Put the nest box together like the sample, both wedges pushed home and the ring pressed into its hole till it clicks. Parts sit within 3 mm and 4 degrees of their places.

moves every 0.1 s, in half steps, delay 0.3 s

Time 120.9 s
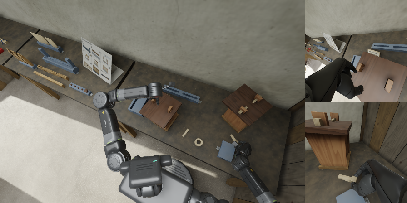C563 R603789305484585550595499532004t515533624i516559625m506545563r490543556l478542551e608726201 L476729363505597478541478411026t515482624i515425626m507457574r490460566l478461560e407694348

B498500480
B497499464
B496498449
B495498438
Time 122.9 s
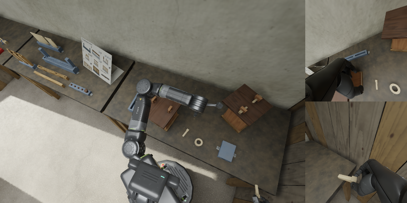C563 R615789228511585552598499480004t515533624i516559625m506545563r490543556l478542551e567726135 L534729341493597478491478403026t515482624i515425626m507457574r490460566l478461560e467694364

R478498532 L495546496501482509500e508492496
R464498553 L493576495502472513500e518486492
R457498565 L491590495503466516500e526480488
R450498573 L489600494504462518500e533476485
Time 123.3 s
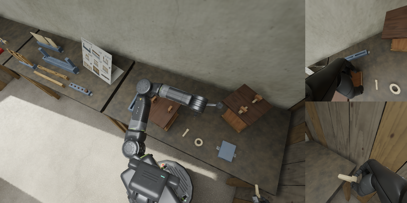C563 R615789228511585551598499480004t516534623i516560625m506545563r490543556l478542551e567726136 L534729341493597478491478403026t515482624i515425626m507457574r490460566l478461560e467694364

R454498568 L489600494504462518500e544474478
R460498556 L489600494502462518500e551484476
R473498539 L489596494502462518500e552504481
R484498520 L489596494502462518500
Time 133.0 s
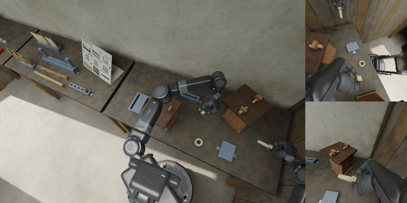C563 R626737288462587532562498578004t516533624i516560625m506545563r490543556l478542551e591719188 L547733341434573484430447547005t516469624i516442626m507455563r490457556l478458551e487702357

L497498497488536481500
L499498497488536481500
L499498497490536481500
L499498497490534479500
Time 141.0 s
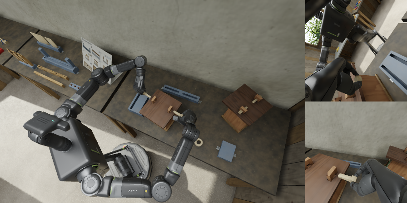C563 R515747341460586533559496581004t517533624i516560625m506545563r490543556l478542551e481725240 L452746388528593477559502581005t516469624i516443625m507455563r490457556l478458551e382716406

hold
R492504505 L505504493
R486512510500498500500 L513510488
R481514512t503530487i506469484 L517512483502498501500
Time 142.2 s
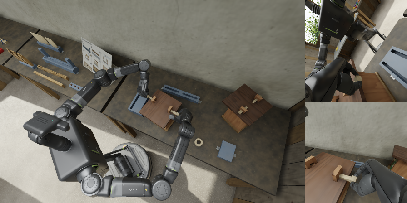C563 R509751346460585533558496581004t517533624i516560625m506545563r490543556l478542551e480728241 L457750384528593478559502581005t516469624i516443625m507455563r490457556l478458551e387716403

R484498509 L510498489
R489498507
Lt503468486i507533482
hold
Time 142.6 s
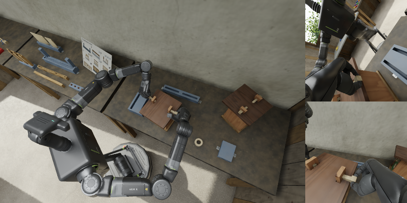C563 R507751347460585533558496581004t516533624i516560625m506545563r490543556l478542551e480728242 L460750382528593478559502581005t516469624i516443625m507455563r490457556l478458551e389716401

hold
Rt501516495i502483494 L501500496t501483495i503518493
R492500504t500501500i500499500 Lt501500500i500501500
Rt500499500i500501500 Lt500501500i500499500
Rt501499500i501501500 Lt500501500i500499500
Rt501499500i500502500 Lt499501499i500498499
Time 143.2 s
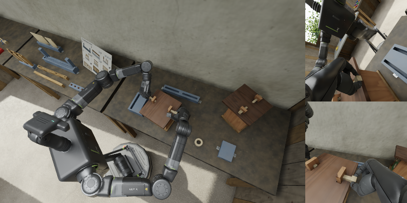C563 R507751348460586533558496581004t516533624i516560625m506545563r490543556l478542551e480728242 L460750381528593478559502581005t516469624i516442626m507455563r490457556l478458551e390716400

R499498497t501498500i500502500 L496498501t500502499i500498499
R510494489t500493500i499507500m500499504r500498504l500499503 L481496510t499508499i499490499m500501504r500500503l500501503
R523494479t499493500 L470494519499500497500t499506500i499490500r500501504
R522494476502500505500t499495500m500499508r500498507l501498506 L471496521496500494500t499503501i499493501m499501508r500502507l501502506
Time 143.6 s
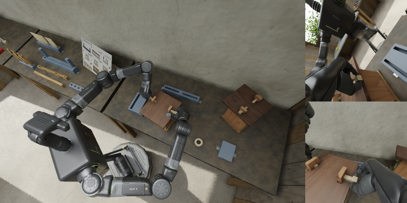C563 R506751348460585533558496581008t516530624i516562625m506545563r490543556l478542551e480728242 L461750381528593478559502581009t516471624i516440626m507455563r490457556l478458551e391716400

R513496481505500508500m500500505l500499503 L481498517493500491500t500499501l500501504
R503498486509500512500m500500504r500500504l500500503 L491500512491500488500m500500503r500500503l500500503
R500500489508502514500m500500502r500500502l500500502 L497500508492502486500t500499500m500500502r500500502l500500502
R495502490508502514500t500501500m500500502r500500502 L498500506492502486500i500501499m500500502r500500502
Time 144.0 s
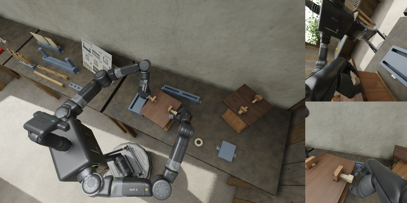C563 R509751345459585533558497581017t515524624i515569625m506544567r490541560l478541554e480728241 L457750384530593477559501581019t515478624i515430625m507456567r490459560l478460554e386717403

R495498492508500514500m500500502r500500502e498506493 L498498506490500486500
R495498492508500514500m500500502l500500501 L498500506490500488500m500500502r500500502l501500501
R496500492508500514500m500500502 L498500506490500486500m500500502r500501501e486506508
R496500492508502514500 L498500506492500486500
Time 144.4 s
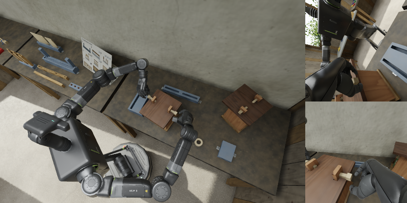C563 R510751343452579538559497581018t515524624i515569626m507544571r490541564l478540558e480731239 L457750386537588472560501580017t515476624i515430626m506457572r490459564l478460558e383719405

R496500492508500514500r500499501 L498500506492500486500l500501501
R495498492510500512500l501499501 L498502506490502486500
R495500492510500512500 L501500504490502486500
R495500492508502514500 L500502506490500486500
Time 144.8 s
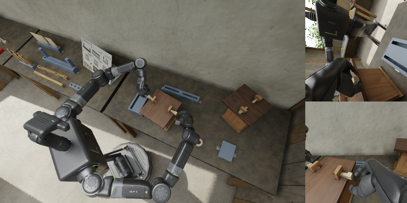C563 R509751342445572542559499581017t515525624i515569626m507544574r490541566l478540559e479732238 L457750387545583466559501581017t515476624i515430625m506457574r490460566l479460559e380721407

R495500492508502514500 L499500504491500488500
R495500492508500514500 L498502506490500488500
R494500493507500511500 L499500504490500486500
R495498496504500508500 L500500506490500486500
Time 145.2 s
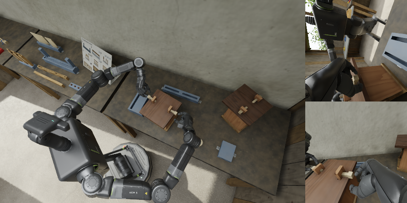C563 R508751341439565546560499580017t515525624i515569626m507544574r490540567l479539560e478735236 L458750388552576461560500580017t515476624i515430625m506457574r490460566l479461560e377724408

L498500506492500486500
L500500506492500486500
L499502504490500486500
R498498499 L499502504490500488500
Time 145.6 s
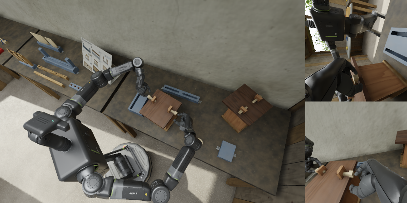C563 R507751340435558549560500580017t515525624i515569626m507544574r490540567l479539560e478737235 L458751389558568456560500580017t515476624i515430625m506457574r490460566l479461560e375727409

L501500504491500488500
R493498502 L504500499
R487498506 L509498493
R485498507 L510496489
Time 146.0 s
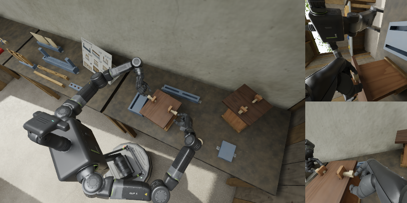C563 R507751340434557549560500580017t515525624i515569626m507544574r490540567l479539560e478737235 L459751390564560452560500580017t515476624i515430625m506457574r490460566l479461560e373730409

R485498507 L510496489
R481500510 L513498488
R479500511 L516498487
R478500513 L516498487i500500501
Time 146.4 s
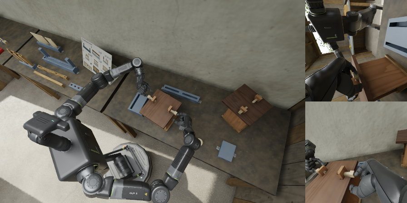C563 R506751341435558549560500580017t515525624i515569625m507544574r490540567l479539560e478738235 L460751389565557451560500580017t515476624i515430625m506457574r490460566l479461560e374730408

R479500511 L516498487
R479500511 L516498487i499500501
R481500512 L516498487501500498500
R484500509 L510498489
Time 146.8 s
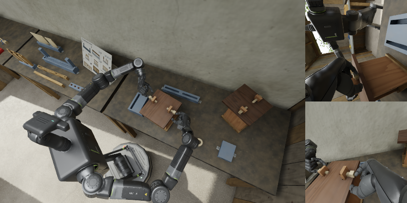C563 R504751342435558549561500580017t515525624i515569625m507544574r490540567l479539560e477738235 L463751388565557450561500580017t515476624i515431625m506457574r490460566l479461560e376730407

L505498491
hold
Li499498500
hold
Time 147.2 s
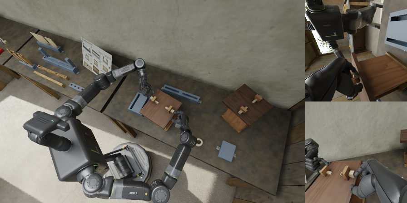C563 R502751344435558549561500580017t515525624i515569625m507544574r490540567l479539560e477738235 L465751386565557450561499579016t515476624i515432626m506457574r490460566l479461560e379730406

R493498502i501500500 L503498492
R490498503 L506498489
R487500506 L507498488i499497500
R485500507 L509498486
R487500506 L510498484i498497500e508494496
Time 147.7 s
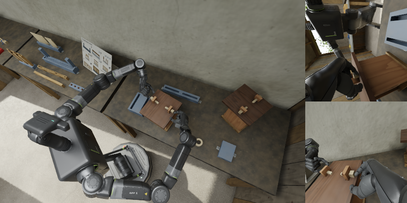C563 R502751344435558549561500580017t515525624i515569625m507544574r490540567l479539560e477738235 L465751386566557451561499579016t515476624i515432626m506457574r490460566l479461560e379730406

R488500504 L511498483499498502500
Ri501501501 L509496486
hold
hold
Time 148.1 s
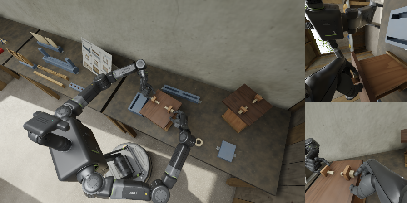C563 R501751345435558550561500579017t515525624i515569625m507544574r490540567l479539560e477739235 L466751385565557450561499579017t515476624i515431625m506457574r490460566l479461560e380730405

hold
L510496491i498496501
R490500505
hold
hold
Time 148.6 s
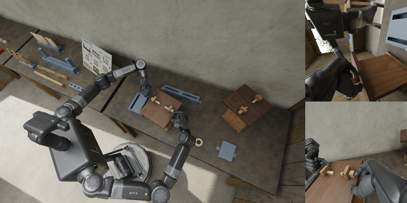C563 R501751345436558550561500579017t515525624i515569625m507544574r490540567l479539560e477739235 L466751385565558451561500580017t515476624i515432625m506457574r490460566l479461560e380729405

Li497497500
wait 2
R488500504 L510496491
Li498497501
Ri501502500 L510496491
hold
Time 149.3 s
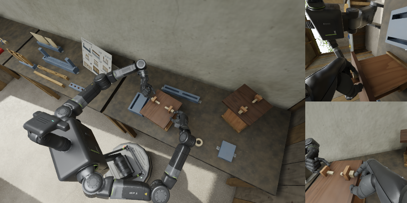C563 R501751345435558550561500579017t515525624i515569625m507544574r490540567l479539560e477739235 L467751385565558451561500579017t515476624i515430625m506457574r490460566l479461560e380729405

Li498498501
Li498499501
hold
L508498490i498499500
R485500507i501501501 L505498491
hold
R485500507 Li498499500
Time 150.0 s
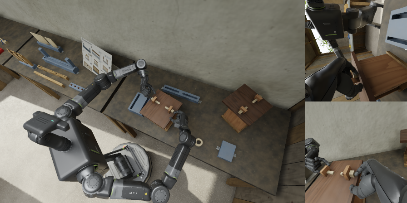C563 R501751344436558550561500579017t515525624i515569625m507544574r490540567l479539560e477739235 L467751385565558450561500579017t515476624i515430626m506457574r490460566l479461560e381729405

L507496492
hold
Ri501501501
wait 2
R496500501t499497500i501505501 L496494499i498500500
R505498493t500491500i502512500 L485488507
R516486485t500486500i502519500 L470466517497496501500
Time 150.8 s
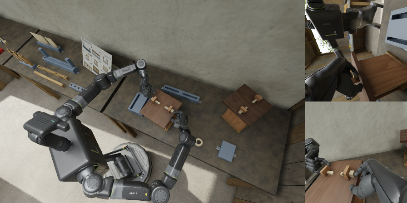C563 R501751345436558550561500579017t515525624i515569626m507544574r490540567l479539560e477739235 L467751385565558450561500579017t515476624i515430626m506457574r490460566l479461560e381729405

R529472474501500498500t500483500i500518499 L465448521494492504500i500501500
R540476466492504493500t500482500i499515499e509468493 L473448509490484511500
R546496461482508485500t500484500i498511499 L489468494485478518500i501501500
R548520462473512480500 L501480481482472521500
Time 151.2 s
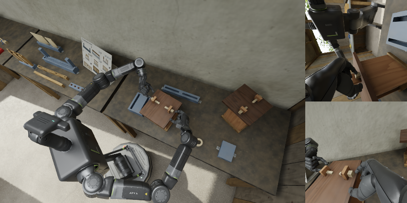C563 R503750343435557549560500580034t515515624i517584626m507544574r490540567l479539560e477739236 L464748387565558451559501580017t515476624i514430626m506457574r490460566l479461560e378729407

R542544466470514476500i499503500 L505484481482470521500e478506509
R538554471468514476500t500499500 L503484480482470521500e475504510
R536554473468514476500 L502486484479472522500e478502509
R536552473468514476500 L502486484480472520500e478508507
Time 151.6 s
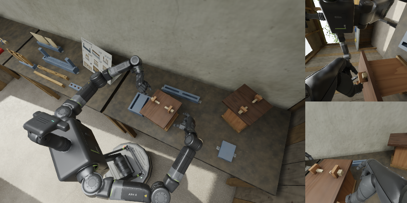C563 R513752336444569545565504576059t515497624i515597625m507544574r490540567l479539560e479733233 L462742386566561455545516588017t515476624i515430626m506457574r490460566l479461560e373729409

R535554474469516474500 L504486484480470520500e480506508
R535554474469516474500 L504486482482470521500
R533554474471514474500 L504486482481470523500
R535554474468514476500 L502486482481470523500
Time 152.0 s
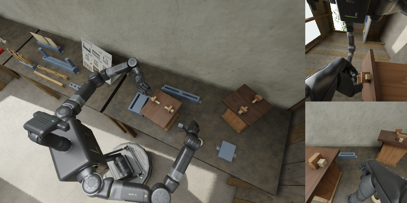C563 R521763330460586533573508568059t515496624i515597625m507544574r490540567l479539560e479730232 L463739383565565460524533591017t515476624i515431626m506457574r490460566l479461560e368729411

R535554474468514476500 L502486484480470520500
R535554474468516476500 L504486484480470520500
R535556474468514476500 L504486484482472521500
R534556476469514474500 L504484482482472521500
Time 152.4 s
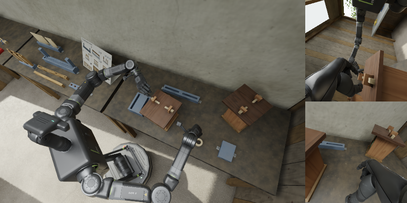C563 R529775324478596517581508559059t515496624i515597625m507544574r490540567l479539560e480728233 L464737380562570464499546589017t515476624i515431626m506457574r490460566l479461560e363730413

R537558475469514474500 L504484482482470521500
R537560475469514474500 L504486482480470520500e484476509
R536558473470514476500 L504484482480470520500e484472509
R529548479475512480500 L504484482480470520500
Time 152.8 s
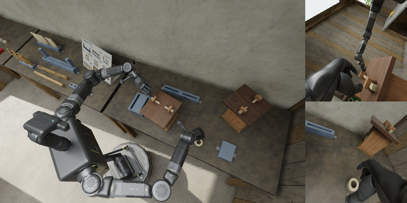C563 R537786319495600498587506549059t515496624i515597625m507544574r490540567l479539560e480729238 L465735377558574467475555580017t515476624i515431626m506457574r490460566l479461560e359729414

R521536482482510485500 L504486482481470523500
R512518490 L504490482481472523500
R505506493495502496500 L504492482482472521500
L505494481482470521500
